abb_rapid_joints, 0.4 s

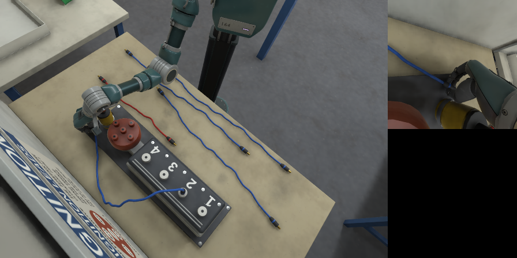R joints 28 9 30 83 155 91 -151, 517 -452 27, -15 14 -98, 39 -90 -19, 9, tips 15 33 124, 24 58 125, 7 58 125, -10 40 60, -21 39 54. Torso joints 734. Base. Camera 846 -66 930, -43 2 -90, -20 97 12
MoveAbsJ [27.9,8.6,29.8,82.6,155.1,90.7,-151.4], vmax, fine, tool0;
g_MoveTo 9.5;
Set_thumb [15.1,33.1,123.8];
Set_index [23.8,57.6,124.9];
Set_middle [7.2,57.5,124.7];
Set_ring [-9.5,40.0,60.1];
Set_little [-21.0,39.5,54.3];
Set_torso [733.6];
Set_base [0.0,0.0,0.0];

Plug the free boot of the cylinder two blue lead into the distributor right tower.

MoveAbsJ [32.0,10.5,29.1,86.4,154.5,98.0,-154.8], vmax, fine, tool0;
g_MoveTo 0.0;
Set_thumb [18.1,59.1,113.3];
Set_index [21.3,44.9,119.9];
Set_middle [5.3,46.3,119.3];
Set_ring [-9.5,41.0,57.1];
Set_little [-21.1,40.4,52.3];
Set_base [0.1,0.2,0.0];
